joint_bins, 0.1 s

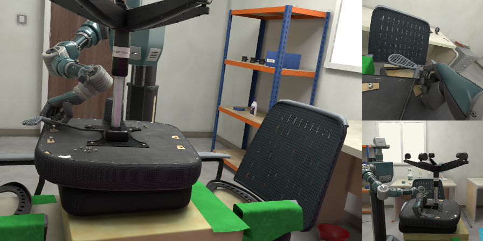R joints 63 -1 -83 70 21 -110 142, 600 61 824, 33 2 -94, 29 -95 9, 0, tips 12 40 105, 24 53 107, 6 44 74, -10 41 66, -21 40 59. Torso joints 672. Camera 1526 889 1144, -91 -37 -21, -40 91 11

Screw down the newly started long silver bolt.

128 128 128 128 128 128 128 0 128 128 128 128 128 128 128 128 128 128 128 128 128 128 128 128
